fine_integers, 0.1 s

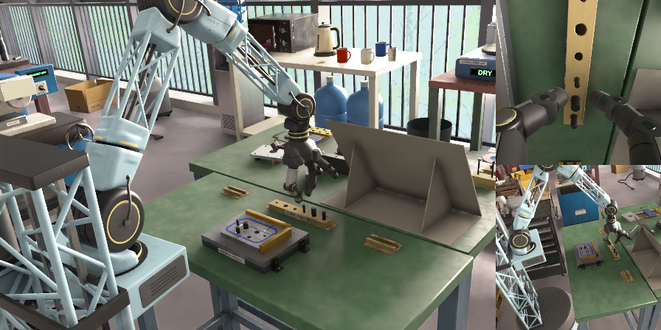R 677 -132 89, 4 0 -100, 99 -14 4, 23, tips 0 -24 176, 30 125 157, 0 22 178, -30 124 157. Camera -524 -843 767, 74 56 -38, 57 -82 -9
67688,-13239,8873,23481,20418,457,2321,0,-2450,17604,3034,12458,15715,0,2201,17840,-3034,12423,15721

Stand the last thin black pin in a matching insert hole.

67683,-13138,8360,23445,20430,474,2320,0,-2350,17604,3034,12474,15720,0,2182,17831,-3034,12367,15776
